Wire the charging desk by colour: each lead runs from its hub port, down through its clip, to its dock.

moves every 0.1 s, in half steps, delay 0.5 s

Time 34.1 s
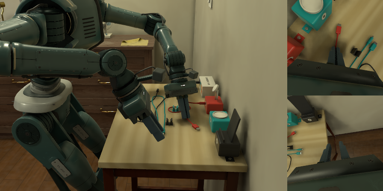C522 R511590409553585499499500400027e413530383 L538620491516588456406500465003e513550585

hold
hold
hold
hold
hold
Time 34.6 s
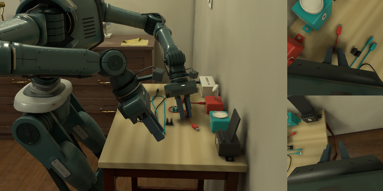C522 R511590409553585499499500400027e413530383 L538620491516588456406500465021e513550585

L500492498
L498474498e504482502
L503466486e508474490
L513470467496500498500
L520478451494498498500
L524486445494496498500
L522492451494498498500
L514494465494498498500
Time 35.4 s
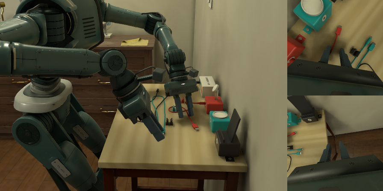C522 R511590409553585499499500400027e413530383 L538616490516588456406500465030e514547584

L509496480
hold
hold
hold
hold
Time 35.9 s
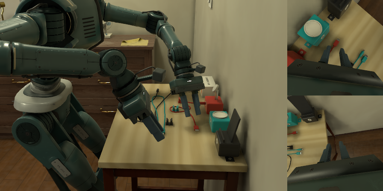C522 R511590409553585499499500400027e413530383 L544612478518586452407500464030e514547574

L500500496500512498500
L502500494500526498500
L502500492500532500500
L502500492500534500500
L502500492500534500500
L500502492500532500500
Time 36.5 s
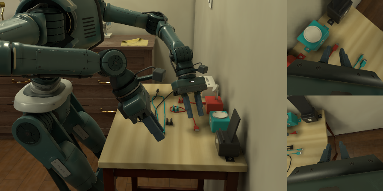C522 R511590409553585499499500400027e413530383 L544612476519585451407500464030e514547573

L500500494500522500500
L500500498500512500500
L500500500500506500500
hold
hold
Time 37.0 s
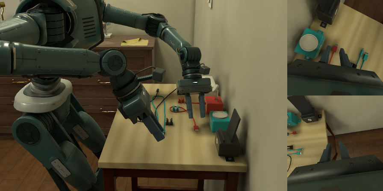C522 R511590409553585499499500400027e413530383 L545612474503585448400500494030e514550570

L500522500
L500542500
L500544500
L500532500
L500518500
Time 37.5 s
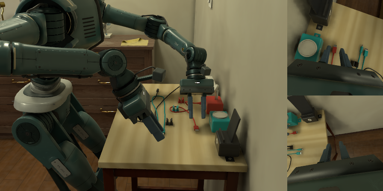C522 R511590409553585499499500400027e413530383 L545612474498585448400500503030e514551569

hold
L500502500
hold
hold
L500506500
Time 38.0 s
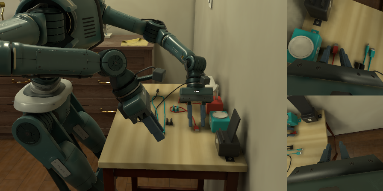C522 R511590409553585499499500400027e413530383 L545621474498585448400499503030e512555567

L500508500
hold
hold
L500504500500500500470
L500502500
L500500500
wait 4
